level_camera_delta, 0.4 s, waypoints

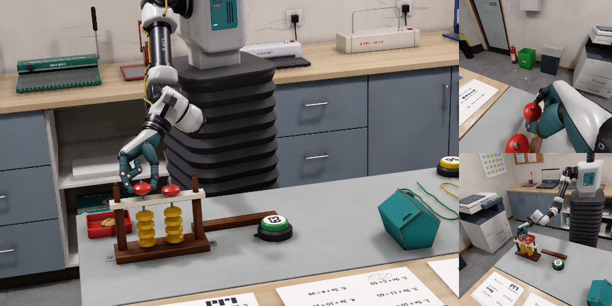R -238 620 1640, 16 82 -55, -95 -2 -31, 23, tips 15 20 124, 15 71 125, 6 45 62, -10 43 56, -22 42 51. Base. Camera 1590, -2 32 95, 100 6 0

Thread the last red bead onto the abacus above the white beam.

R500513501500500500499t500499500i500501500m500500500r500500500l500500500 B500500500
